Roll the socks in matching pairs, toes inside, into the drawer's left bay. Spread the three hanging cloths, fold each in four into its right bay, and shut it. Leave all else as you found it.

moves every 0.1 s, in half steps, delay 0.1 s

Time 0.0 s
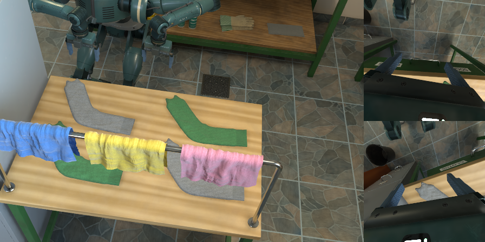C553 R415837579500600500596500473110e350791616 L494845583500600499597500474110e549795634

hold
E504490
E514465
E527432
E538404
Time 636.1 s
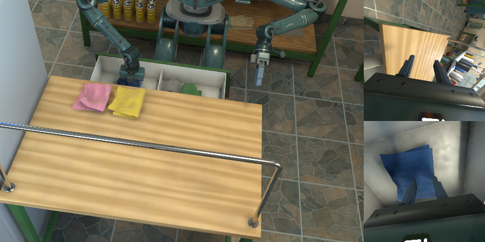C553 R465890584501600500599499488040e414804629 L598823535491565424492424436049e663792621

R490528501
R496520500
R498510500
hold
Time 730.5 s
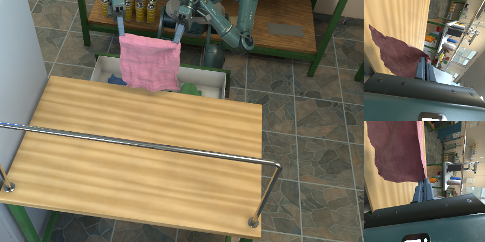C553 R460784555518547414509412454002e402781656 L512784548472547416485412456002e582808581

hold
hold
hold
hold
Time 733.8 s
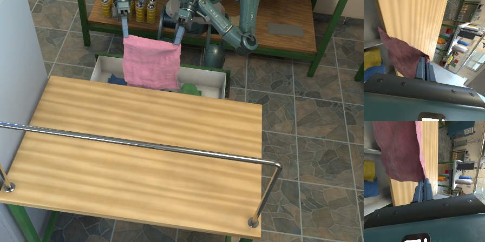C553 R462800570516557419511418444002e401782667 L513801564473558423481418446002e586809581

R500534498508500501500 L500536496508500497500
R499530492506500501500 L499530492506500497500
R498524480506500501500 L498524482506500497500
R496520468 L496522468
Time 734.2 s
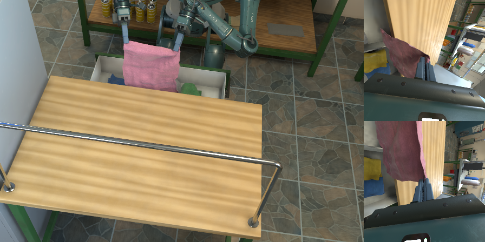C553 R462807569515562423512421439002e401783665 L513809563475562426480422441002e588813582

R495520458504500502500 L495520458504500500500
R493520453504500502500e505506455 L495518452504500498500
R492518449506500501500e505504455 L494518448506500497500
R492518449e509504455 L494518448
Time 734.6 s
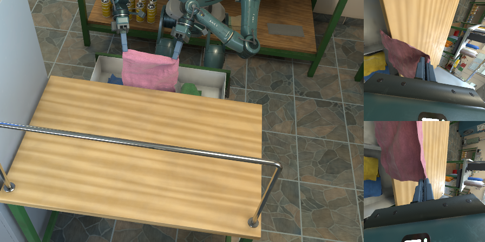C553 R461812561515565425513424437002e402784657 L512814555476565428479424438002e590814583

R494520450504502502500 L494520450504500500500
R495522452 L494522450
R495524452502500500500 L492524451502500500500
R494526450502500500500 L492526449502500500500
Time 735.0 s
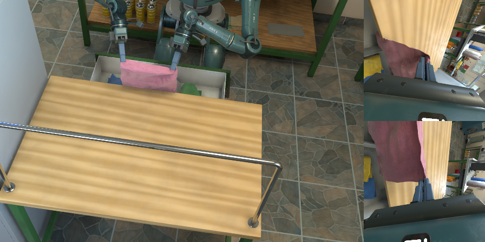C553 R460816550514567427513426434002e404786648 L511818545476567430478426436002e591814583

R494526448 L494526446502500500500
R494526448502500502500 L494526446502500500500
R492526451 L494526448502500500500
R493524453502500500500 L492524451502500500500
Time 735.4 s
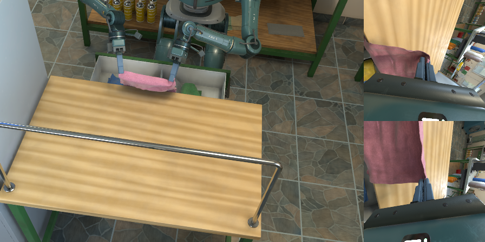C553 R458821540514568428513427433002e407789640 L509824533477569431478427435002e591814583

R495522454502500500500 L495522452
R495522456 L495520454
R495522458502500502500e516504468 L495518456500500500500
R493520459e515502472 L495518458502500498500
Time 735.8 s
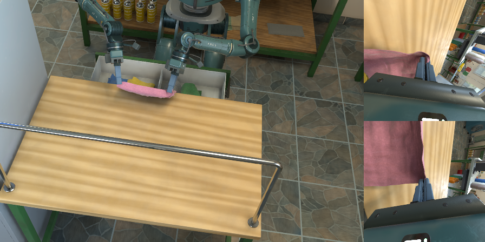C553 R457826530514569429514428432002e410791633 L508829523477570432478428434002e589813583

R495516460e515504474 L495518460
R496518462e515508476 L493518460
R496520462e517508474 L496518462
R496518464502500500500 L496516462
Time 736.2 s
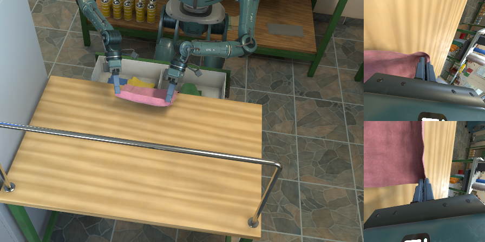C553 R456831521514570430514428432002e413792627 L507832514478570433477429433002e585812582

R496516466 L496514466
R495514470 L497512470
R497512478 L497510478502500500500
R498506486 L498506486
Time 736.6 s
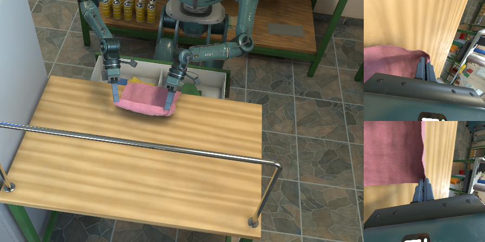C553 R455834514514570430514429431002e417794621 L506836507477571433477429433002e582811582

L499502494
hold
R500500500
hold
hold
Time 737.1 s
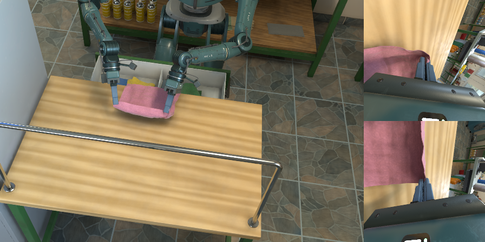C553 R455835512514570430514429431002e418794620 L506836505477571433477430433002e581810582

R501498506 L500498504
R501496512 L501496512498500500500
R503492522 L503492522
R503492530 L505490530
R504492536 L506490536498500502500
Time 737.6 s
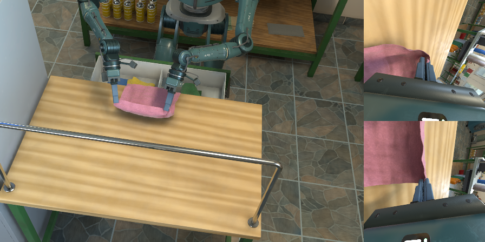C553 R455834515514570430514429431002e417794622 L506835508477570433477429433002e582811582

R505494540 L507492540
R507496541500500500500 L507496540
R509500541498500500500 L507498541498498500500
R511504543498500498500 L511504545
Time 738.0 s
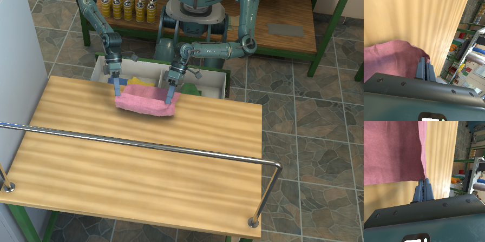C553 R457833523514570430514429431002e413794627 L507834516476569432478428434002e587814583

R513510547498500498500e483494530 L515508547498500500500
R516516549e484498532 L518512548
R518518548498500500500e487504530 L520516548498500500500
R517522546498500500500e489506527 L517520546498500500500
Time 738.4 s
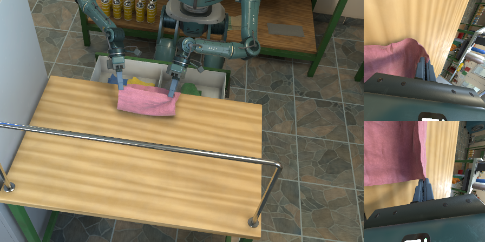C553 R459835532514569429513427433002e410793634 L510835525476568431478427435002e592818585

R513524545 L515522545498500502500
R511524541498500498500 L511522539
R506524536 L506522536498500500500
R504526532498500500500 L504524534
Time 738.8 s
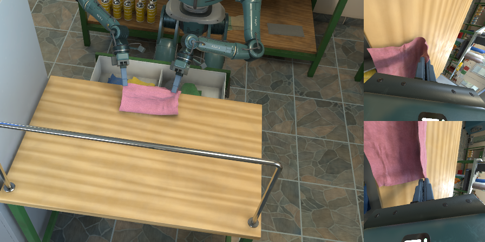C553 R462839542514567427513426434002e407795640 L513839535476567430479426437002e597823588

R504528532498500500500 L504526532498500500500
R503530530 L503530530498500500500
R503532528498500500500 L503532528498500500500
R503534526 L503534524498500500500
